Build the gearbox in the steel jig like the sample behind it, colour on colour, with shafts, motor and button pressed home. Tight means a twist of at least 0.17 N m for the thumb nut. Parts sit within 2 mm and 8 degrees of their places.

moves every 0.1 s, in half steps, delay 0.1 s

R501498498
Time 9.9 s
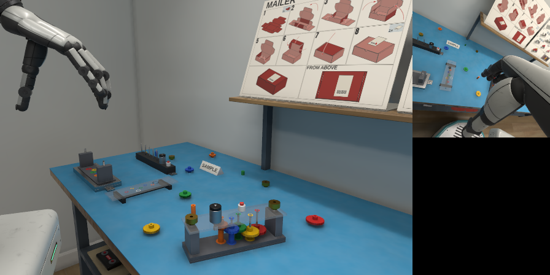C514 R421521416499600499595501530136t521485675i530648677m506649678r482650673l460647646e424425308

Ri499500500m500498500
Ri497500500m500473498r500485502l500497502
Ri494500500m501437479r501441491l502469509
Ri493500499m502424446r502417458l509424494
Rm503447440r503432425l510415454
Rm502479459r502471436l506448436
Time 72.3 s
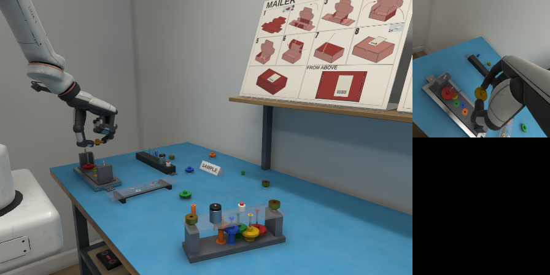C514 R409565489504600502556496583016t524540654i525591656m509564589r486561580l469560572e399428384

R473518531501478504500
R489530513502490501500
R499522502
hold
hold
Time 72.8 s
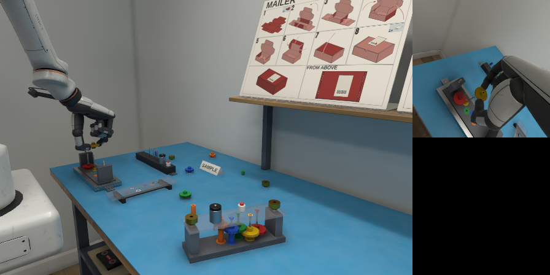C514 R404570495503600503544496590016t524540654i525591656m509564589r486561580l469560572e398430392

R501498498501500502500
hold
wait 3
R503498497
hold
hold
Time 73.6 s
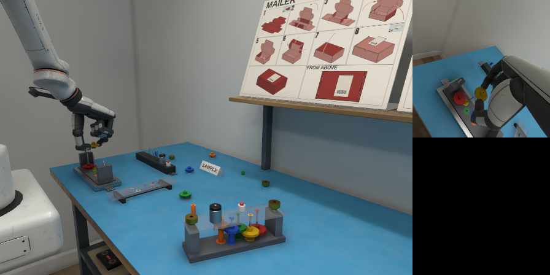C514 R404569495502600503544496590016t524540654i525591656m509564589r486561580l469560572e398430391

hold
R498516499502500501500
R494532500
R496528499501500502500
R500512500
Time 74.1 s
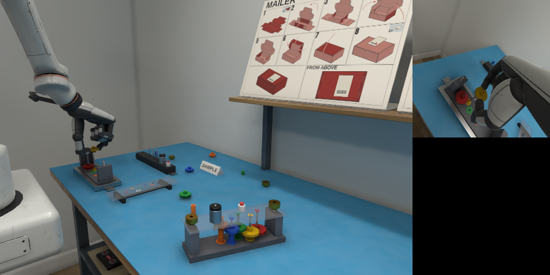C514 R404574495501600504544496590016t524540654i525591656m509564589r486561580l469560572e398431394

R501506498
R499506498
R499504498
hold
hold
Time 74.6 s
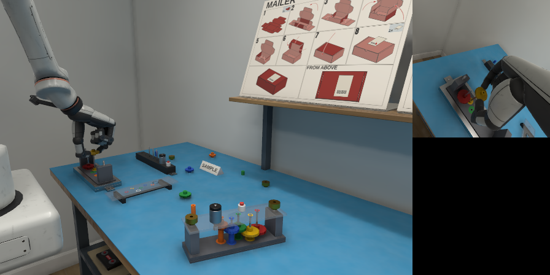C514 R403576495501600504544496590016t524540654i524591656m509564589r486561580l469560572e398432396

R501512498
R501526498
R501538498
R499542498
R499538498
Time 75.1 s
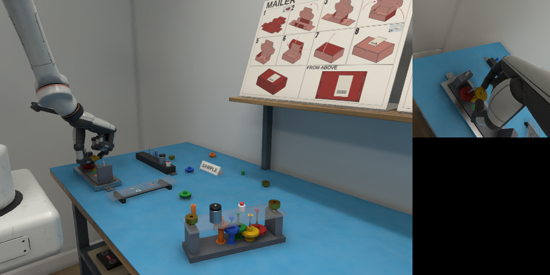C514 R404582495501600503544497590016t524540654i524591656m509564589r486561580l469560572e398434401

R499526498
R501512498502500501500
hold
hold
hold
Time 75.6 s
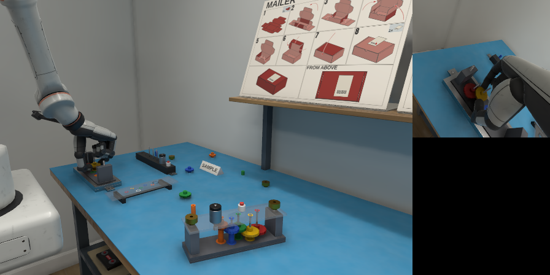C514 R404587495500600504544496590016t524540654i525591656m509564589r486561580l469560572e397436406

R499500498501500496500
R499500498502500493500
hold
hold
hold
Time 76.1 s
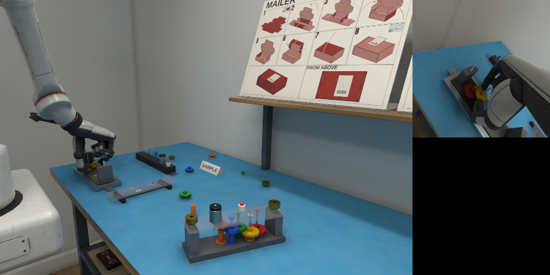C514 R404587495503600505544494590016t524540654i525591656m509564589r486561580l469560572e397436406

R499498498501500498500
R499498498503500495500
hold
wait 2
Rt500503499i501496499
R500498500t499500500i500499500
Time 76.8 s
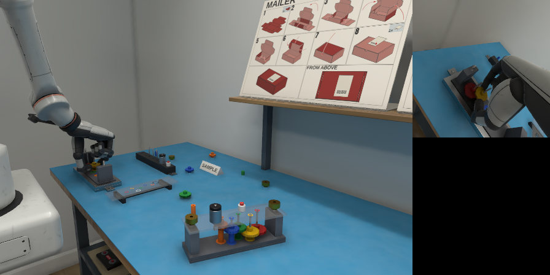C514 R404587495506600506544492590016t524540654i524591656m509564589r486561580l469560572e396437407

Rt500499500i500501500
Rt500499500i500502500
Rt500498500i500502500
Rt500497500i500503500
Rt500495500i499505499m500498506r500500504l501498504
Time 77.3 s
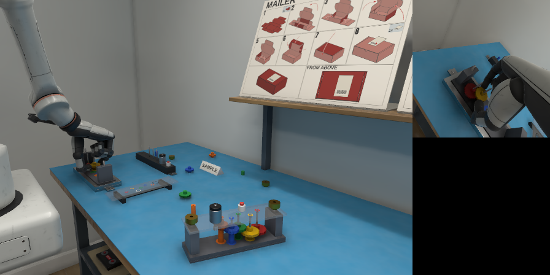C514 R404587495506600506544492590020t523538654i524593657m509564589r486561580l469560572e396437407

Rt500497501i499504500m500497510r500499506l500498504
Ri499503500m500497511r501495507l501497508
Rm499500509r500498508l500499505
Rm499501506r500499507l500500504
Rl500500502
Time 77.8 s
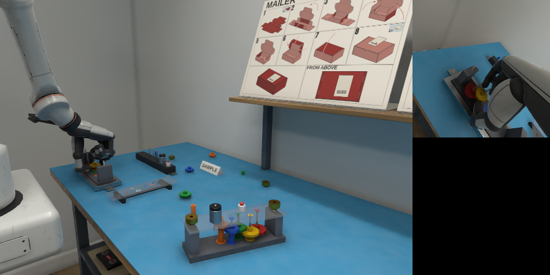C514 R404587495506600506544492590025t523534655i524599656m509561601r486557588l469556580e396437407

R501496498m500500502r500500503l501500502
Rl501500502
R501490498l501500502
R499482498
R499468498l500499501
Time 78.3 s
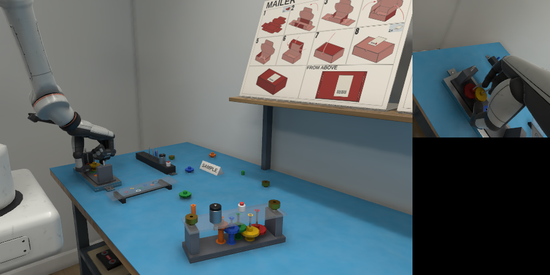C514 R404586495506600506544492590025t523534655i523599656m509561605r486557594l469557583e396436406

R499456498
R501452498
R501458498
R501474498
R502488499
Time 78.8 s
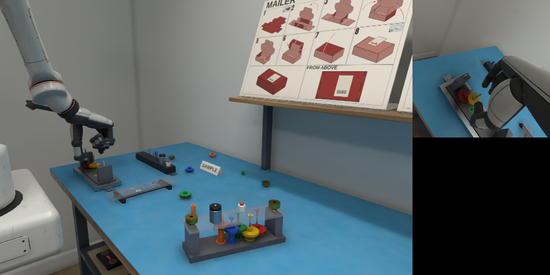C514 R404576495505600507544492590025t523534655i523599656m509561605r486557594l469556584e397432397

hold
hold
R499500498
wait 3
R499500498
hold
hold
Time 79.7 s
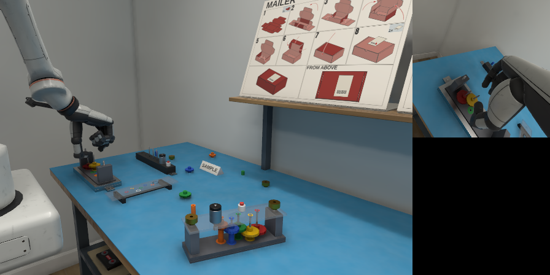C514 R403575495505600506544492590025t523534655i523599656m509561605r486557594l469556584e397432396

hold
R501482498t501507500i501494500
R507468502500502500500t501513500i501489500
R529464523500510500500i502488500
R554474543500518500500t500508500i500495500
R572486556500522500500i500495500
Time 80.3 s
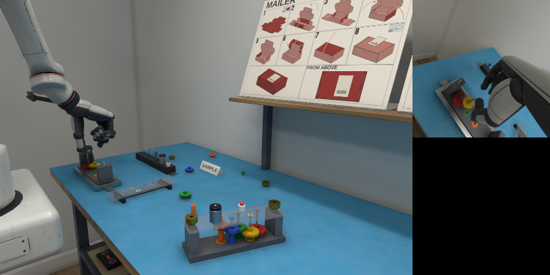C514 R406570497506600506546492588010t524545655i525589657m509561605r486557594l469556584e398431394

R578490561500522500500t500494499i500498499m500501500r500500499l501500500
R580494562502524501500t500495500i500498500r499500500
R579496563504524499500t500502500i500498500r500500501
R579500563504524499500t500504499i500498499r500500499
R579502563504524499500t500503500i500498500m500500501r501500500
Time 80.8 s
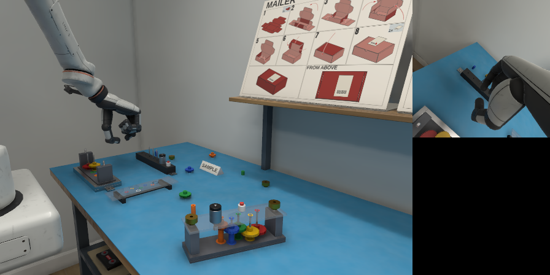C514 R426568513505600505564493577009t524544655i525586657m509562605r486557594l470556584e402436406

R576512561504524499500t500501499i500498499
R570522555503522497500t501504499i501496499m500500498r500500498l500500498
R543540533501514498500t500499500i500499500m500500501r499500500l500500501
R516550512t500502499i500497499m500500499r499500499l501500500
R500546500503502497500t499500501i499501501m500500502r500500501l500500501
